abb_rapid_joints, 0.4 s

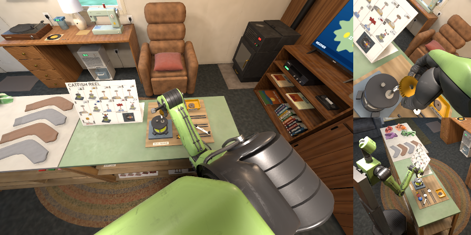R joints 13 5 121 -97 8, 505 -188 214, 0 0 -100, 99 -13 0, 45, tips 15 15 125, 24 75 125, 7 76 125, -10 43 56. Torso joints 816. Base. Head -31 56. Camera 111 -37 759, 48 -29 -83, -51 -86 0
MoveAbsJ [12.7,5.0,121.0,-96.9,8.0], vmax, fine, tool0;
g_MoveTo 45.4;
Set_thumb [15.4,15.2,124.5];
Set_index [24.0,75.4,125.2];
Set_middle [6.6,75.9,125.4];
Set_ring [-9.9,42.7,55.6];
Set_torso [815.7];
Set_base [0.0,0.0,0.0];
Set_head [-30.9,55.8];

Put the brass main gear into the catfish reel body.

MoveAbsJ [12.9,2.1,120.4,-96.4,4.0], vmax, fine, tool0;
g_MoveTo 30.8;
Set_thumb [16.2,27.6,123.1];
Set_index [23.6,69.1,124.3];
Set_middle [6.4,69.5,123.3];
Set_ring [-9.9,42.8,55.5];
Set_base [-0.1,0.0,0.0];
Set_head [-30.8,55.8];
